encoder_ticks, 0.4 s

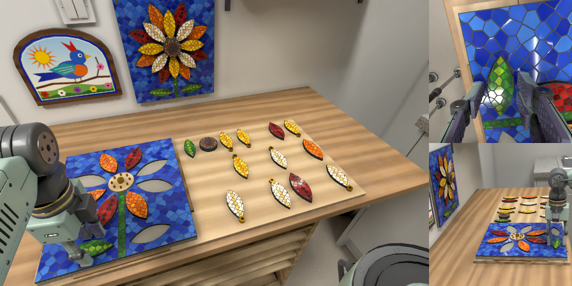R joints -108 109 83 110 70 89 -85, 516 346 48, 1 -1 -100, 99 -14 1, 42. Torso joints 578. Base. Camera 243 180 485, 72 -24 -65, -31 -95 1
815,3283,2996,3305,2845,3060,1081,42,578,0,0,2048

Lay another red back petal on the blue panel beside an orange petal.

814,3305,2945,3323,2809,3089,1109,37,578,0,0,2048
